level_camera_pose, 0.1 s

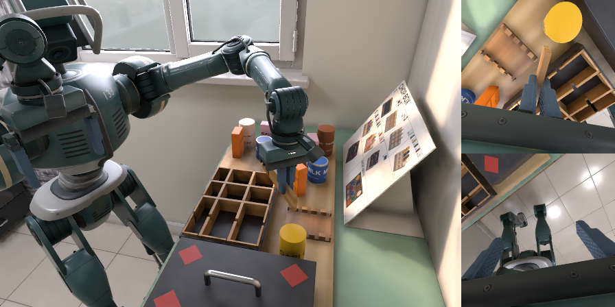R -299 296 465, 0 100 0, -60 0 -80, 110. L 103 468 588, 1 100 -1, -95 1 -30, 7. Base. Camera 638, -3 53 85, 100 5 0
R425574366500600500440500420110 L526617397501600499405501470007 B500500500

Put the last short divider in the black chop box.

L515617398501600500425501433000
